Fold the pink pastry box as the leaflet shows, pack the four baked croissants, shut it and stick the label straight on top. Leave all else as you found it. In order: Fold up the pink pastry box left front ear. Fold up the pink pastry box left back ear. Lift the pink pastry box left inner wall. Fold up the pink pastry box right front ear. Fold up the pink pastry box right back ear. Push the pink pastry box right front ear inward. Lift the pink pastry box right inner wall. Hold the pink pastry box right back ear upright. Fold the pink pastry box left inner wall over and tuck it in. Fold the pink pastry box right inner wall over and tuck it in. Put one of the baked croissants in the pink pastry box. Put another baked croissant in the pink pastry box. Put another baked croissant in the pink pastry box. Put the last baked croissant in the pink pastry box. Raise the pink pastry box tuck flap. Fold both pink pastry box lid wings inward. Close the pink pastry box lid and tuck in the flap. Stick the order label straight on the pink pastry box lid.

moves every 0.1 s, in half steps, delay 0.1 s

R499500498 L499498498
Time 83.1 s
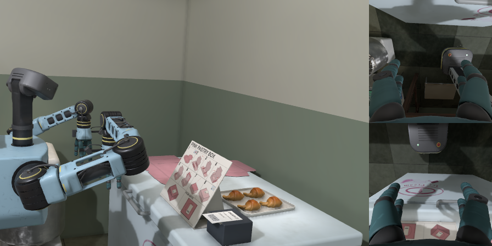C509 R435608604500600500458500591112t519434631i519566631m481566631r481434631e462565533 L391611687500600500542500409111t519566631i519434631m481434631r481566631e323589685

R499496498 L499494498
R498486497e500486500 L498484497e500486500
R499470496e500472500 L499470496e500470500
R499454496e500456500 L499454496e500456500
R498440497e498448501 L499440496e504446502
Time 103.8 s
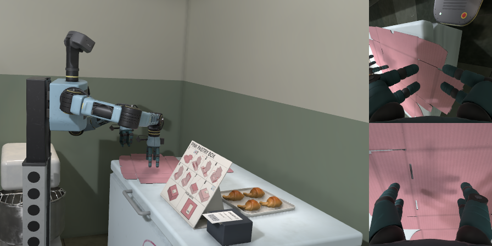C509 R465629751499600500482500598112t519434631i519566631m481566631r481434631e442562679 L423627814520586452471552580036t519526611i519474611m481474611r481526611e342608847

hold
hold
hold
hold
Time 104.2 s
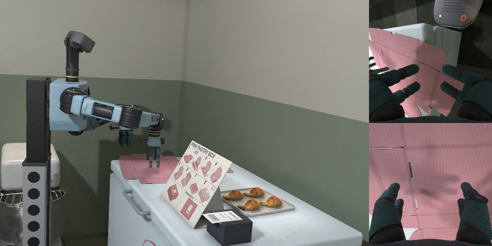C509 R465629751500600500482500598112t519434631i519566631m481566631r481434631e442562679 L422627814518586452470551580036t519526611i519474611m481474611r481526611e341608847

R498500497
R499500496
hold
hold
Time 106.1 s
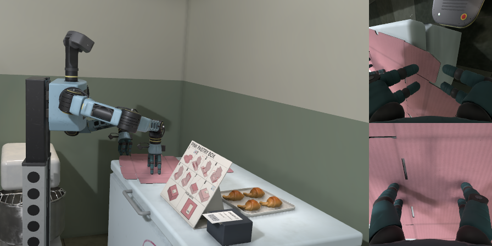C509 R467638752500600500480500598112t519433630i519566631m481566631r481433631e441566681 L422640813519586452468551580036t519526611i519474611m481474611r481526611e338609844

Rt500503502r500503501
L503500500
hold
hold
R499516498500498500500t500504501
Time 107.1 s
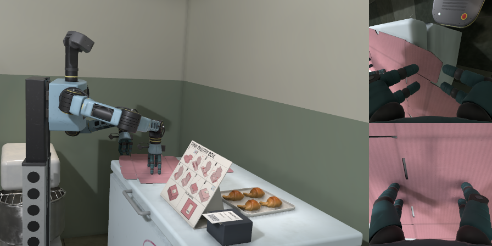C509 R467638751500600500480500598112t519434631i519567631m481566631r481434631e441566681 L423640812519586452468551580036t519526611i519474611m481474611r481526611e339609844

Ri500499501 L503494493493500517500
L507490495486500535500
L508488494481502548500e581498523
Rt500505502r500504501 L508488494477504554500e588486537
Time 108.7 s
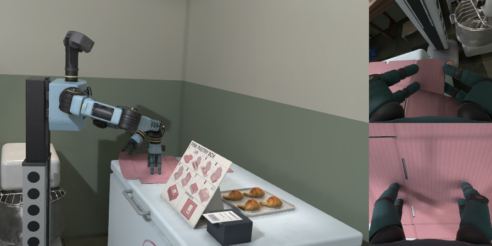C509 R467638751501600500479500598112t519434631i519566631m481566631r481434631e442565682 L421636807443567453476541588036t519526611i519474611m481474611r481526611e380596855

Rm500500501 L483486497494548477500e519458526
L478474501487532458500e471458553
Rr500505501 L481472501482516441500
Ri500498501 L489474495483506436500
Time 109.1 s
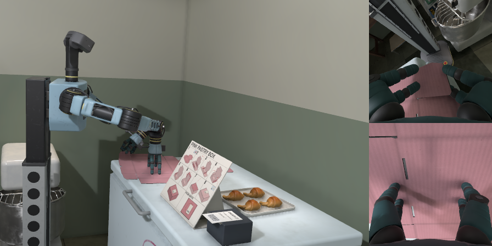C509 R467638751501600500479500598112t519434631i519567631m481567631r481434631e442565682 L419635807439573469506543590036t519526610i519474611m481474611r481527611e385589858

Rm500499500 L503478483491492435500t500501501
L511478470496478439500
Rm500498500 L519472457501462450500
Ri500497501 L522466445503450463500
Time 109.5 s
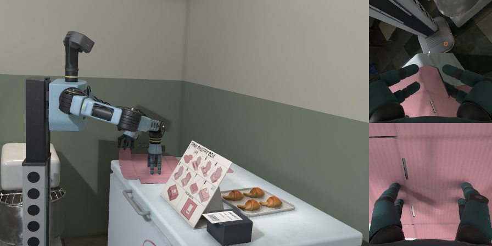C509 R467638751501600500479500598112t519434631i519567631m481567631r481434631e442565681 L419631805469588464521543588036t519527611i519474611m481474611r481527611e373584867

Rt499505501r500504502 L525464433503442480500
L529464420500440493500
L529474413491450501500
L528486409483462507500
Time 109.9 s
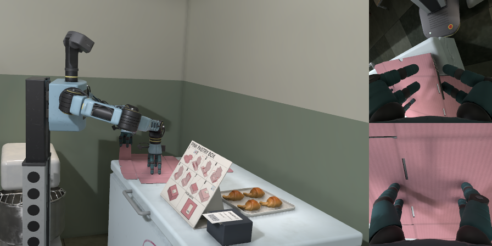C509 R467638751500600500479500598112t518434631i519566631m481566631r481434631e442565682 L423626795495592461501539592037t519527611i519474611m481474611r481527611e371584868

Rt500505502i500497502 L524514414473476510500
Rm500498501 L520538424467488512500
L513562446470494509500
L508570467479498505500
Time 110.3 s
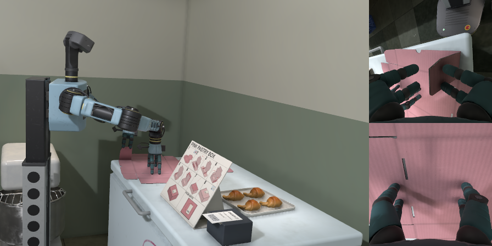C509 R467638751501600500479500598112t518434631i519567631m481566631r481434631e442565682 L427626780498586450483549585037t519527611i519474611m481474611r481527611e376591862

Rt500505503 L504556485
L499526496
L500470503502498496500
Rt500505502m500498501 L499416506505496494500
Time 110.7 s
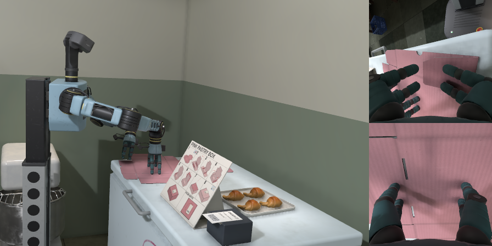C509 R467638751500600500479500598112t519434631i519566631m481566631r481434631e442565682 L428635776496581442481557580037t519527611i519474611m481474611r481526610e374595859

L503380508513492488500
Rr500505502 L509372513518490484500
Ri500496501 L534400534521490485500
L564438562519494492500
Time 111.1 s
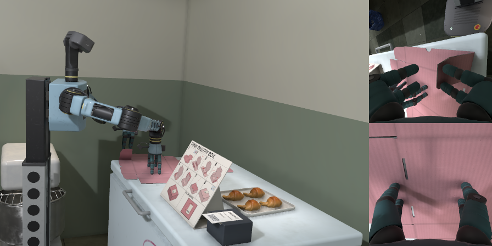C509 R467638751500600500479500598112t519434632i519566631m481566631r481434631e442565682 L429619777503584447481553583037t519527611i519474611m481474611r481526611e377590861

L588468585516498496500
Rt500505501i500496501 L596486596513500498500
L599496597513500498500
L599506597510500497500
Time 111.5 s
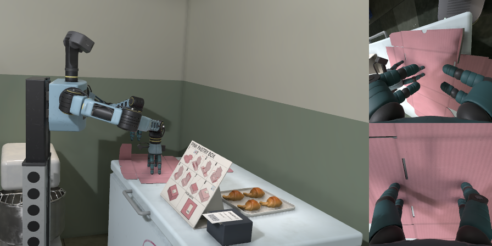C509 R467638751500600500479500598112t519434631i519566631m481566631r481434631e442565682 L441611789508589455481545587037t519527611i519474611m481474611r481526611e383585862

L600518595509500499500
L600526595507500500500
Rm500497501 L602530594
L601532593507500500500
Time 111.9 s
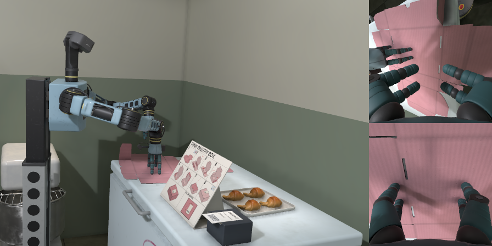C509 R467638751501600500479500598112t519434631i519566631m481566631r481434631e442565681 L457613805508591459482542589037t519527611i519474611m481474611r481526611e388583861

L601536593
L597542588502504496500
Rt500505502 L589560569487514489500
L574574548477522485500
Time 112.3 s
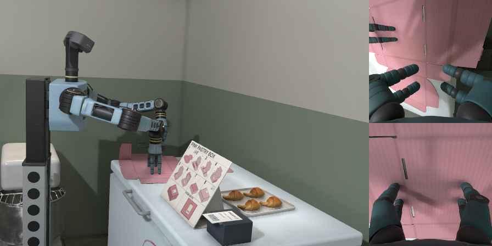C509 R467638751501600500479500598112t519434631i519566631m481566631r481434631e442565681 L476619821507591460483541590037t519527611i519474611m481474611r481526611e398580854

L549562527477520485500
L525538511
hold
hold
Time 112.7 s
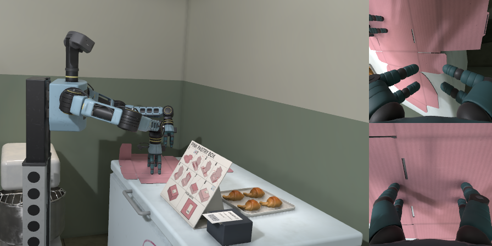C509 R467638751501600500479500598112t519434631i519566631m481566631r481434631e442565681 L483628826508586449495552586037t519527611i519474611m481474611r481526611e403580849

Rt500505503i500496502
hold
hold
hold
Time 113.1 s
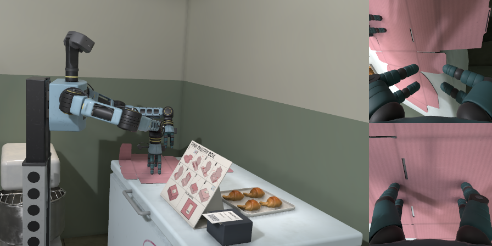C509 R467638751501600500479500598112t519433631i519566631m481566631r481434631e442565682 L484628826509585449495552586037t519527611i519474611m481474611r481526611e402581849

L499502498
Rm500498501
Rt499506502
Rt499506501i500497502
hold
Rt500506501
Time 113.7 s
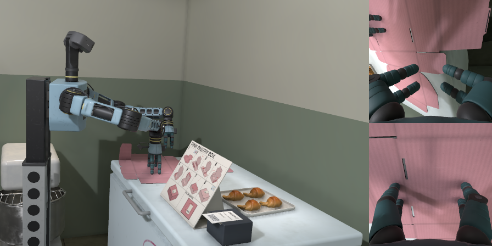C509 R467638751500600500479500598112t518434631i519566631m481566631r481434631e442565681 L483629826509586449495552586037t519527611i519474611m481474611r481526611e402581849

Rr500506502
Ri500496501 L500518500
L498550501
Rt500505502m500497501r500505502 L496570501
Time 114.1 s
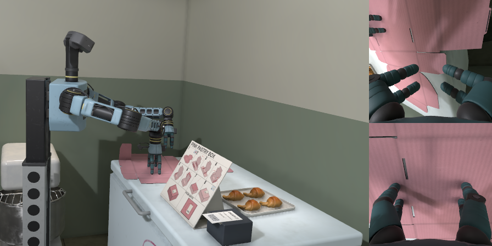C509 R467638751500600500479500598112t518435631i519567631m481566631r481434631e442565681 L484630825509586449495552586037t519527611i519474611m481474611r481526611e402581849

L496564501
Ri500495501 L497544500
Rt500505502
L503508493
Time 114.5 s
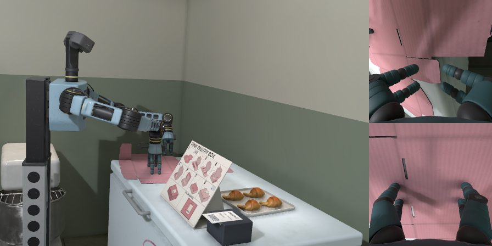C509 R467638751501600500479500598112t519434631i519566631m481566631r481434631e442565681 L483639826509585449495552585037t519527611i519474611m481474611r481526611e402584847

L504502482500498500500
Ri500496502 L506500478
hold
L501498492502500489500
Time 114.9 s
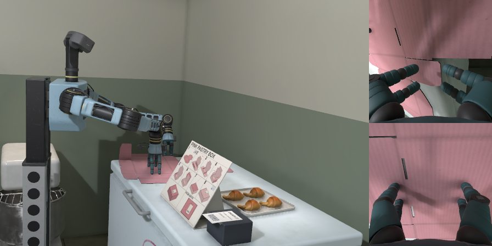C509 R467638751501600500479500598112t519434631i519566631m481566631r481434631e442565681 L484640824509586449495552586037t519527611i519474611m481474611r481527611e403584846

L499492491503500466500e443524544
Rr500506503 L496488491506498447500
L493484490507496434500
Rr500507503 L493486487507494431500
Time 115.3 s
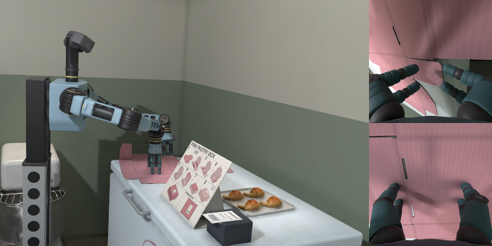C509 R467638752501600500479500598112t519434631i519566631m481566631r481433631e442565681 L484639823526584452503549587037t519527611i519474611m481474611r481527612e391589854

Rt499506503 L496488488508494428500
Rr500507502 L500490486508488440500
L502494486506480461500r500498498
Rr500507502 L505496487502468482500
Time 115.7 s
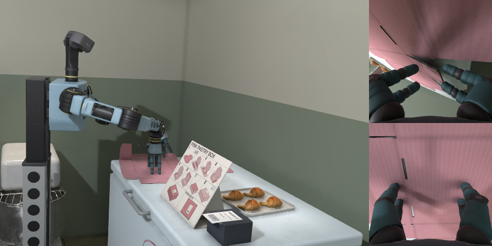C509 R467638752501600500480500598112t518434631i519566631m481566631r481433631e442565681 L484637823554572457515542589037t519527611i519474611m481474611r481528612e379592859

Rr500507502 L511500487500454493500
L513500488499444498500
Rm500498501 L515500490499440498500r500498498
Rt500506502i500497502 L516498491500438500500
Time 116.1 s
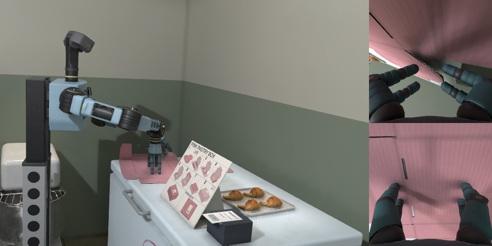C509 R467638752500600500480500598112t518434631i519566631m481566631r481434631e442565682 L486636822569568474494540591037t519527611i519474611m481474611r481527611e375597857

Rm500499501 L516500491500436500500
L519492499491442509500
L522482506477458524500
Rt500505501m500498501 L520474510465474540500
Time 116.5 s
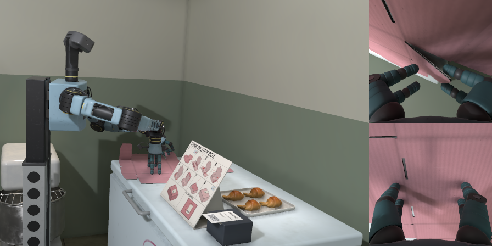C509 R467638751500600500480500598112t518434632i519566631m481566631r481434631e442565681 L488636821573568495467541585037t519527611i519474611m481474611r481527611e376602850

L516474506458488552500
Ri500496501 L509474491461500555500r500500501
Rt500504501 L504476475468514558500r500501501
L501474457477532551500t500499499
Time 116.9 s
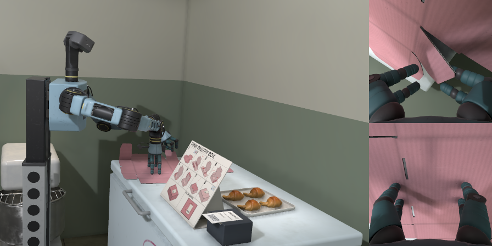C509 R467638751500600500480500598112t519435631i519567631m481567631r481435631e442565681 L490633822555583487447546572037t519527611i519474611m481474611r481525610e387599847

Ri500495501 L502470444487546544500
Rt500504502r500506502 L504464433494556529500
L506462422497560517500
Rt500504502r500506502 L507466414497556502500
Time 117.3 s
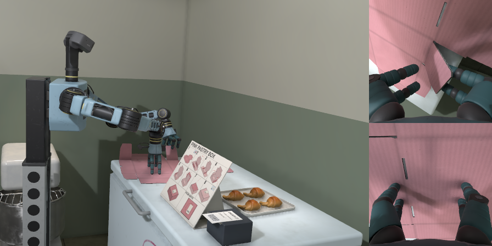C509 R467638751501600500480500598112t519434631i519566631m481566631r481434631e442565681 L490629814527591470452540578036t519526611i519474611m481474611r481526610e401591842

Rt500504502 L510478407491544491500
Ri500496502m500497500 L514498409486528483500
L514526416478516476500
L511552433475508476500
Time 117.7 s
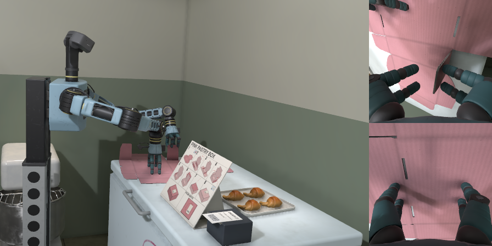C509 R467638751501600500480500598112t519434631i519566631m481566631r481434631e442565682 L492625798520589459477545586036t519526611i519474611m481474611r481526610e406589834

Rr500505503 L507570455479504481500
L504566478
L501544492t500501501
Rr500506502 L500498497497500500500
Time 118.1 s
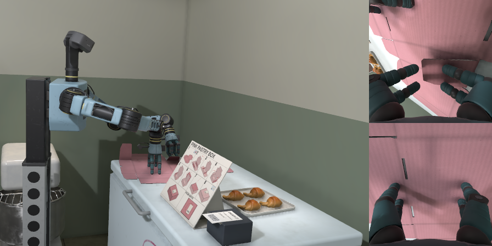C509 R467638752500600500479500598112t519434631i519566631m481566630r481434631e442565682 L493633790526582449485556582036t519526610i519474611m481474611r481526610e403594832

Ri500496502m500498502 L500442503501502504500
L499398506504506512500
L497372507510510520500
L476384515512510523500
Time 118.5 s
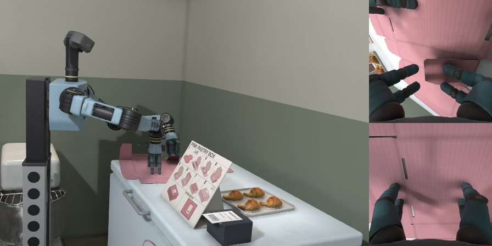C509 R467638751501600500479500598112t519434631i519566631m481566631r481434631e442565682 L493628790525582449485556582037t519527611i519474611m481474611r481526610e405592832

L443416534512508521500
Rt500504501 L410452552510504515500
L391476564510502510500
Rr500505501 L384492571509502509500
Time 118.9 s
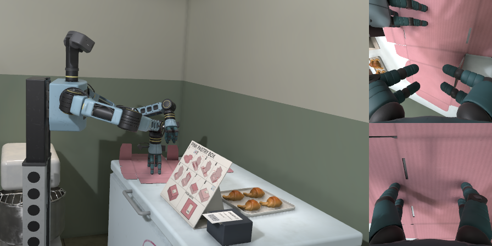C509 R467638751501600500479500598112t519434631i519566631m481566631r481434631e442565682 L486613794514587453483549586037t519527611i519474611m481474611r481526610e407586837

L387502576507504507500
L396518585503508508500
L410536594499512506500
L422550600493516505500
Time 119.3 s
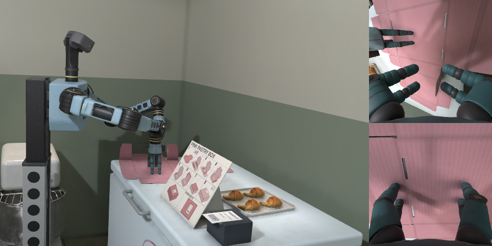C509 R467638751501600500479500598112t519434631i519566631m481566631r481434631e442565681 L468612807511590457482544588037t519527611i519474611m481474611r481526610e394592849

Rt500503501r500505502 L430558605491518501500
Ri500495501 L433562605490520500500
Rm500497500 L434562604490520500500
L446552586493516500500
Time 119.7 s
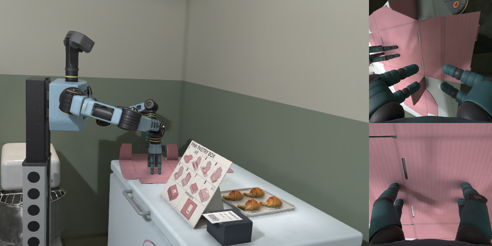C509 R467638751500600501479500598112t519434631i519566631m481566631r481434631e442565681 L455621823506588452490548587037t519527611i519474611m481474611r481526610e379593858

Rt499504502 L465532554496510501500
Rr500506503
Ri500496502m500498501
hold
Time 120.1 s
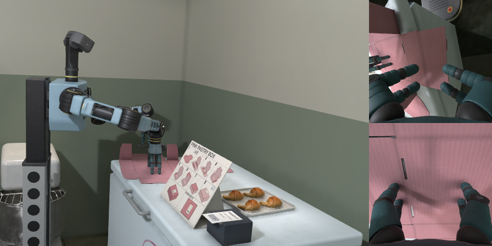C509 R467638752501600500479500598112t518433631i519565631m481565631r481433631e442565681 L448627834502586448497552585037t519527611i519474611m481474611r481526610e372593862

Rm500499501
Rt500504502i500496502 L502504499500498500500
L506530498498484501500
L510560500497472500500
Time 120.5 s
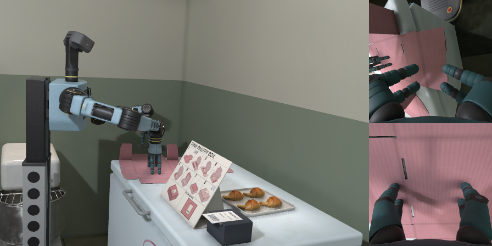C509 R467638752501600500480500598112t518434631i519566631m481566631r481434631e442565682 L448627834502586448496552586037t519527611i519474611m481474611r481526610e372593862

Rr500507502 L512576499494470499500
L507574500493476497500
Rt500505501 L504566499492486499500
Rm500499501 L500560497492494499500
